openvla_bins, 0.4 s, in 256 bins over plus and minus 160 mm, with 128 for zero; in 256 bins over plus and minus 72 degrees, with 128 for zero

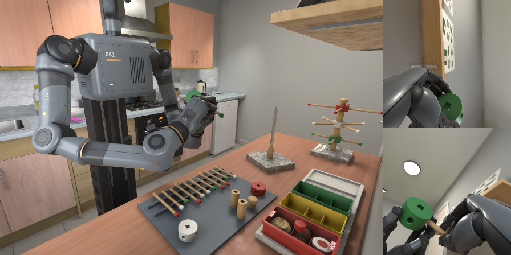R 56 -63 625, 61 -10 79, 34 -86 -38, 5, tips 16 35 124, 24 58 125, 6 57 125, -14 43 56. L 17 -97 672, -42 -58 -70, -91 25 34, 46, tips 14 -12 123, 26 -74 124, 6 -75 124, -14 -43 56. Base. Camera 474, 0 -95 -30

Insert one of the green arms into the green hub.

128 128 128 128 128 128 38 128 122 128 129 134 128 128 134 128 128 128 129 128 128 128 128 128 128 83 128 128 128 128 128 128 128 128 128 128 128 128 128 128 128
